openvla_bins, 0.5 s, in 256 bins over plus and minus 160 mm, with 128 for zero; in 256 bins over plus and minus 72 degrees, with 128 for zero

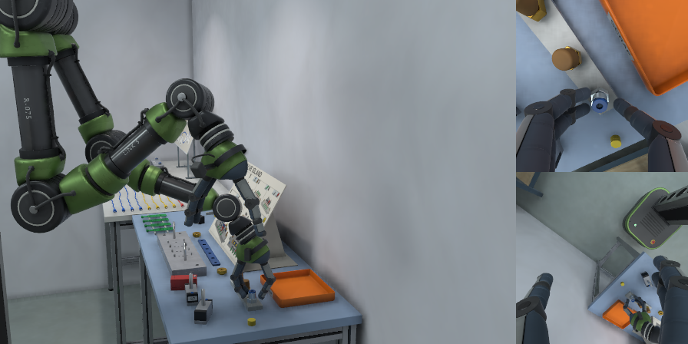R -62 95 1033, 0 98 21, -88 -10 47, 126, tips 0 -75 146, 12 74 147, -12 74 147. L -13 317 1465, 0 98 21, 93 8 -36, 29, tips 0 24 145, 12 -23 146, -12 -23 146. Base. Camera 1453, 0 -98 -21

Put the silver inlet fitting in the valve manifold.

128 128 128 128 128 128 255 128 128 128 128 128 128 128 128 128 128 128 128 128 128 128 24 128 122 128 128 133 128 128 133 128 128 128 128
